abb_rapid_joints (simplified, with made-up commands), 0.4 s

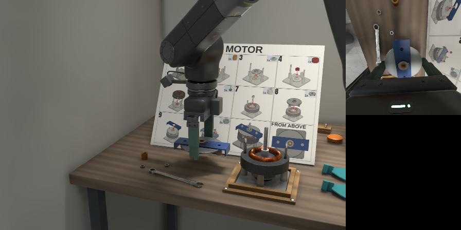R joints -63 39 89 0 53 -27, 335 405 59, 0 -1 -100, 100 1 0, 99. Torso joints 435. Base. Camera -423 157 383, 88 37 -30, 38 -92 -2
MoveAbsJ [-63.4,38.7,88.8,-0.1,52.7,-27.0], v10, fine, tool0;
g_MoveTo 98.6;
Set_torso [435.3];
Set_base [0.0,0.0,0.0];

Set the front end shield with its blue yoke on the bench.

MoveAbsJ [-63.3,42.4,90.4,-0.1,47.1,-27.2], v100, fine, tool0;
g_MoveTo 88.7;
